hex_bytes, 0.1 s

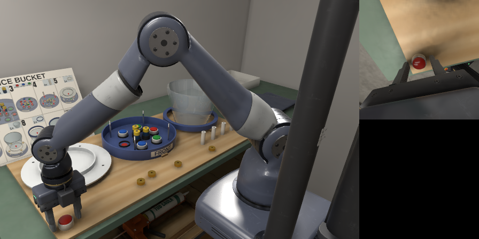R -269 551 539, 0 100 0, 71 0 70, 55. Base. Camera 583, 2 42 91, 100 -4 0

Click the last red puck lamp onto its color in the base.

7F87F58028178007FFDD8800800800
